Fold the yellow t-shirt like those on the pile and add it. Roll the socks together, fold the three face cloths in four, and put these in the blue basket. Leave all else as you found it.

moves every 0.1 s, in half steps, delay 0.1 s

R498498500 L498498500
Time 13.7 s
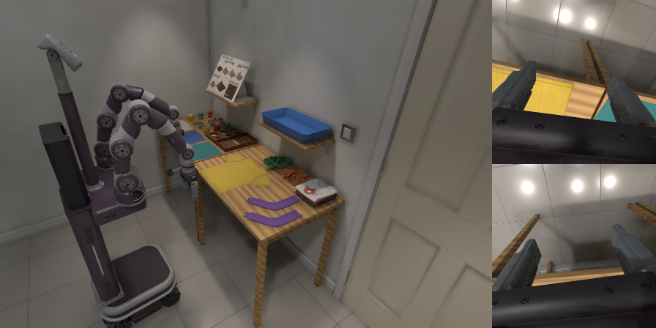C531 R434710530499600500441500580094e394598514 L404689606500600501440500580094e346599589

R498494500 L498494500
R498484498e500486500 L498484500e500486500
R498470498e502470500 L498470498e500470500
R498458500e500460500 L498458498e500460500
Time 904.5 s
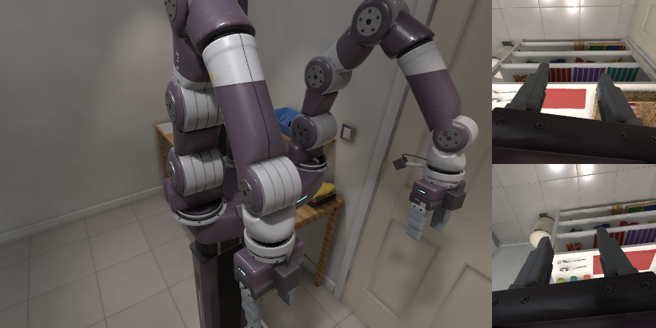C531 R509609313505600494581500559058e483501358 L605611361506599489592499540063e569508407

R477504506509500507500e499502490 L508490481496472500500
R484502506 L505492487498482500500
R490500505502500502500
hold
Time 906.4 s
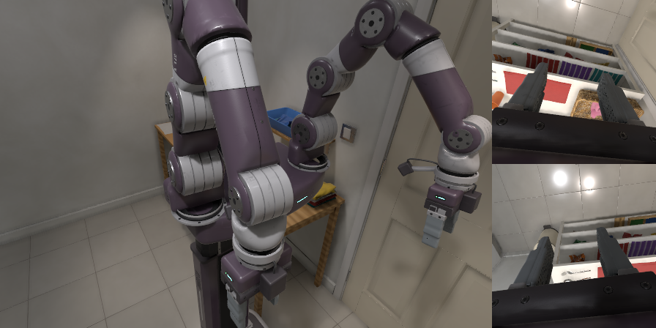C531 R504610314500600500581500559058e485501355 L607609355508599489581500558066e571509403

L513506489 B545508491
B552509490
B555509490
B554509490
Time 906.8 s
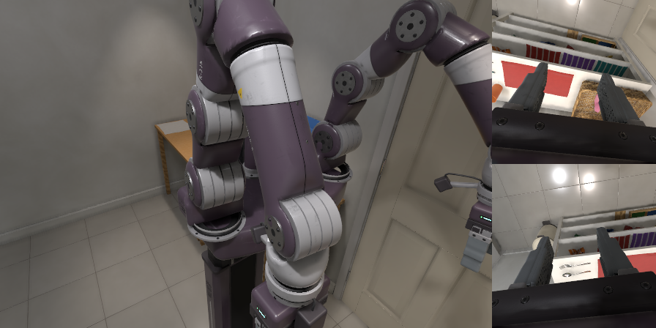C531 R516611300500600500582500557058e497501341 L621610338508599489582500557066e585509388

B550509490
B543507491
R495496507 B532505494
B520504497
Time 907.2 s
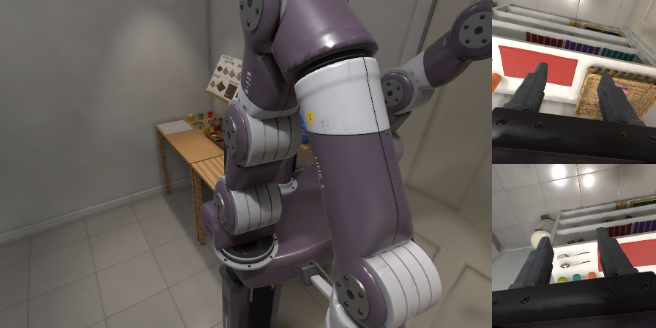C531 R529611284500600500584500554058e510501327 L635610319507599489584500555066e599508370

B509502498
B505504499
B509510500
B516518500
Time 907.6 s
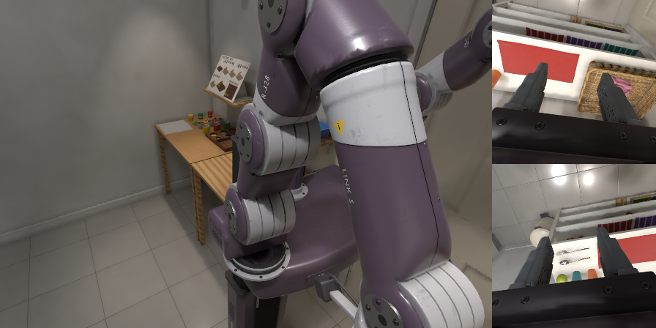C531 R532610280500600500584500554058e514501323 L638609315507599489584500554066e603508366

B523525500
B530532501
B535537501
B539541500
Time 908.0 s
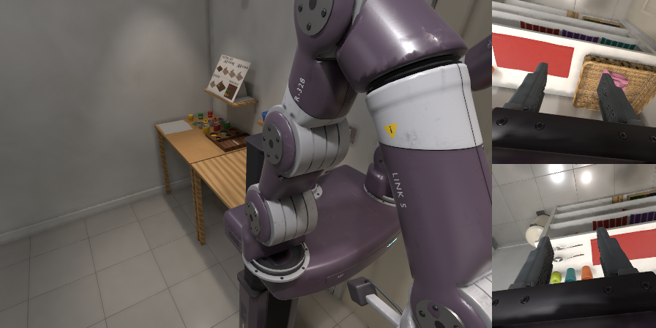C531 R546611278500600500584499554058e529501320 L651609313508599489584500554066e618509363

B542544500
B545547500
B547549500
B547549500
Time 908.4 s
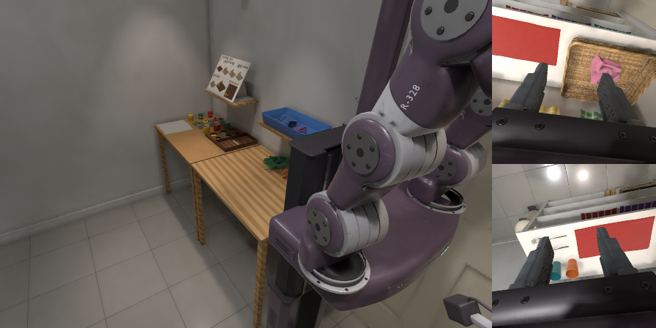C531 R572611272500600500584499554058e554501315 L677609307508599489584500554066e644509358

B546549500
B544547500
B542544500
L492496505 B538540500
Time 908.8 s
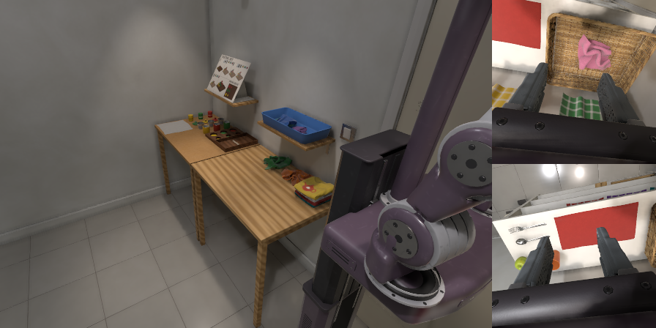C531 R602611266500600500584500554058e583501309 L707610301507599489584500554066e673509352

B533536500
B528530500
B523523500
B516517500
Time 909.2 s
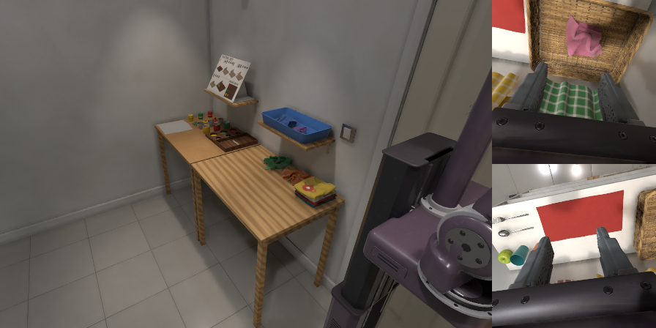C531 R623610263500600500584500554058e604501305 L729610298507599489584500554066e694508349

B509510500
hold
hold
hold
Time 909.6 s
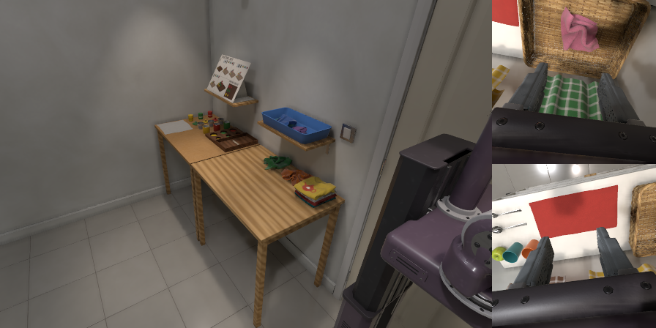C531 R630611261500600500584500554058e611501304 L735610296507599489584500554066e700508347

hold
hold
hold
hold
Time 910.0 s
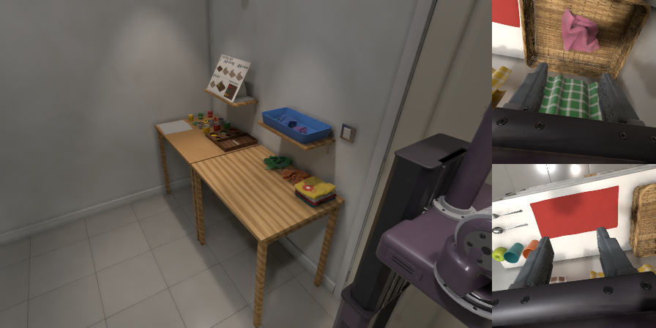C531 R629611261500600500584500554058e611501304 L734609296507599489584500554066e700509347

hold
hold
hold
R498500502 L498500502
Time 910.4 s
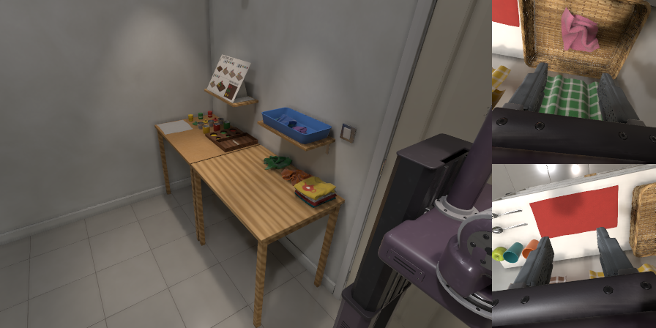C531 R629611261500600500584500554058e611501304 L735610296507599489584500554066e700509347

R500506502e500508498 L500508500e500508498
R500516502e500518500 L500516502e500518500
R500528502e500530500 L500526502e500528502
R498536502e500538500 L498536502e500538500
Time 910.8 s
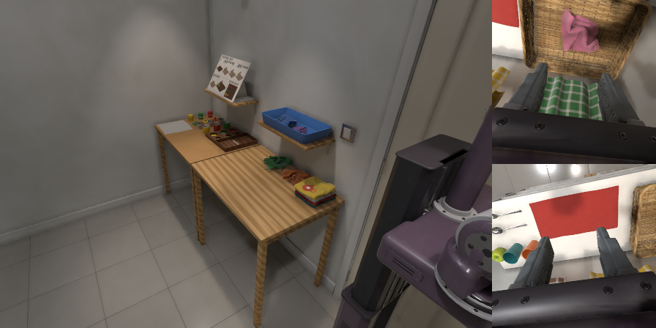C531 R629613261500600500584500554058e611503304 L734612296507599489584500554066e700511347

R498544502e502542496 L498544502e502544498
R498548502e503542492 L498548502e504544496
R498544502e502542496 L500544502e502540498
R500538502e500540502 L500538502e500540500
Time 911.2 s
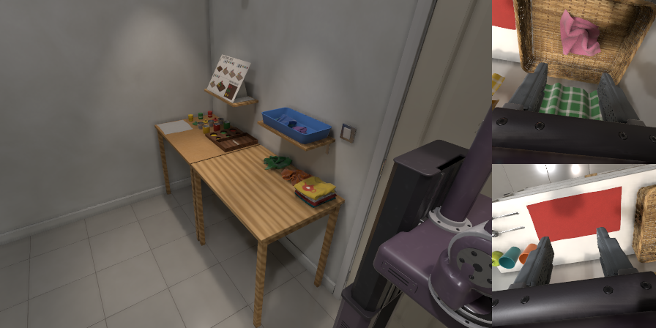C531 R629622261500600500584500554058e611512302 L734621296507599489584500554066e701520346

R500538502e500540502 L498538504e498540502
R498540504e500540500 L498538504e500540500
R498540504e500542498 L498540502e500542498
R498538502e500540500 L498538502e500540500
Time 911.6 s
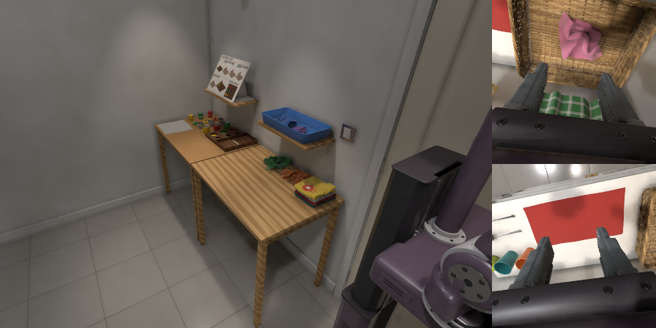C531 R629632261500600500584500554058e612521302 L735630296507599489584500554066e701528346

R498540500e500540500 L498540502e500540500
R498538502e500540502 L498538502e500540500
R500538502e500540502 L498538502e500540500
R500538502e500542500 L498538502e500542500
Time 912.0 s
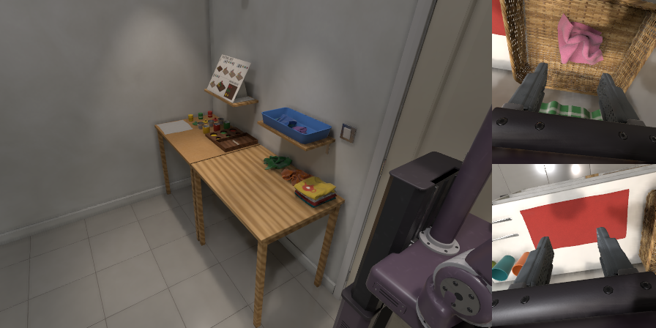C531 R629641261500600500584500554058e612530302 L734639296507599489584500554066e701537346

R498540502e500542500 L500540502e500542500
R498540502e500542500 L500540502e500542500
R498540502e500542500 L498540502e500542500
R498538502e500542500 L498538502e500542500
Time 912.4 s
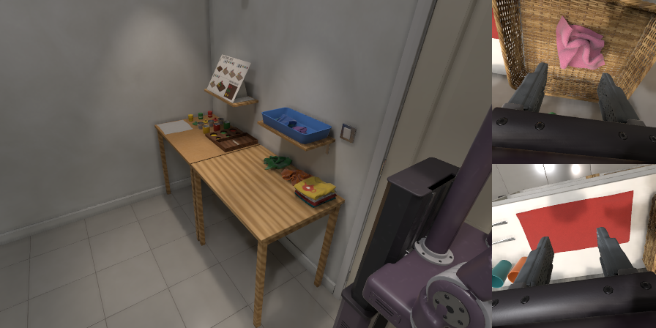C531 R629650261500600500584500554058e612539302 L735649296507599489584500554066e701547346

R498538502e500540502 L498538502e500540502
R498538502e500540500 L498538502e500540500
R498536502e500540502 L498536502e500540500
R500532502e499538506 L500532502e498538504
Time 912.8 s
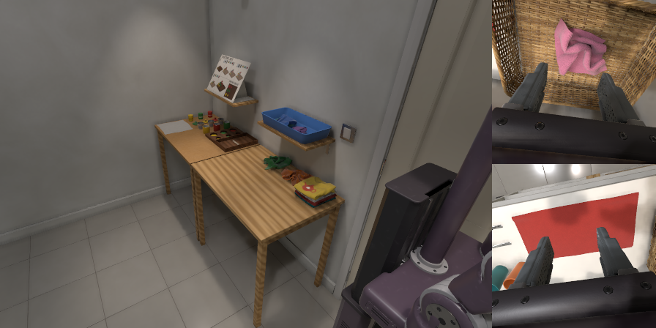C531 R629659261500600500584500554058e611548302 L734658296507599489584500554066e701555346

R500524502e497536510 L500524502e497534506
R498514504e497522506 L498514502e496522504
Re500508502
hold
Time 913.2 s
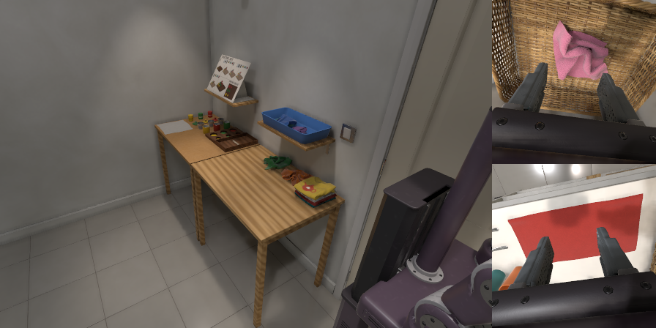C531 R629664261500600500584500554058e611555304 L734663296507599489584500554066e700562347

L500500502
hold
hold
L500510498
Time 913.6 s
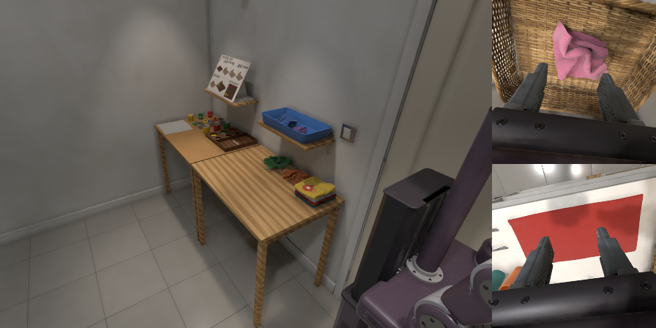C531 R629664261500600500584500554058e611555304 L735663296507599489584500554066e700563347

L501524492500500500496
L504542483502500502500
R500500500 L506556479502500502496
L506564477502500502500
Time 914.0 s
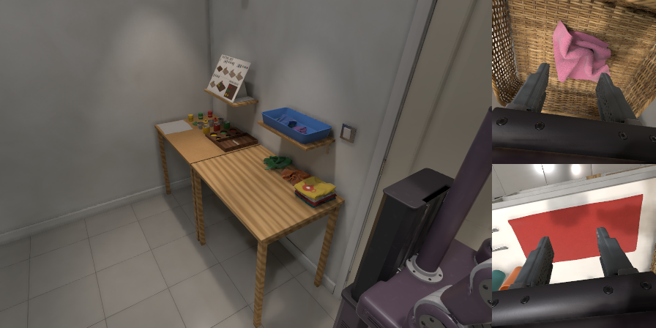C531 R629664261500600500584500554058e611555304 L735668294507599490584500554062e703565343

L506566479502502502497
L504564483
L503564488500500500500
L501566492502500500500
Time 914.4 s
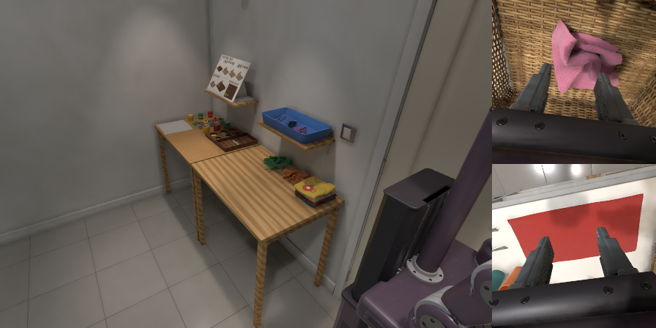C531 R629664261500600500584500554058e611555304 L737683289505600492584500554057e709574333

L499566494
L500566496500500500500
L500566498500500500500
L500568498500500500500
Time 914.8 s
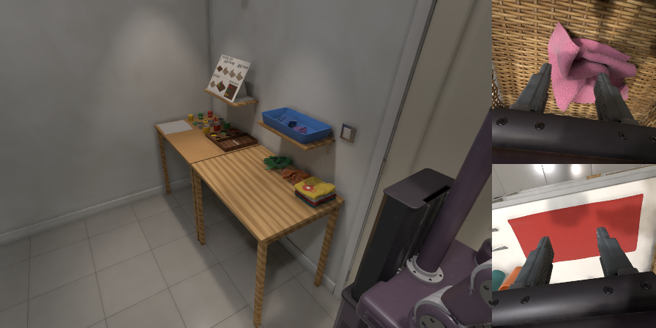C531 R629664261500600500584500554058e611555304 L737698287504600494584500554057e713584325

L498564500
L498550502500500500500
L498532502
L498514502498500500497
